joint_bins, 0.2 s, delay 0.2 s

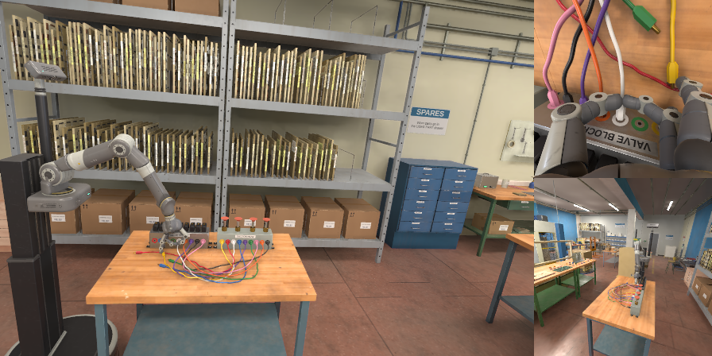R joints 12 58 17 99 137 -17 47, 671 23 53, 24 4 -97, -97 3 -24, 0, tips 0 -13 159, 30 95 176, 0 8 161, -30 95 177. Torso joints 978. Base. Camera 864 -1673 925, 18 95 -24, 98 -17 8

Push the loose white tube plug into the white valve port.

124 128 127 127 129 128 131 0 128 125 131 128 133 126 128 133 132 128 133 126 128 128 128 128
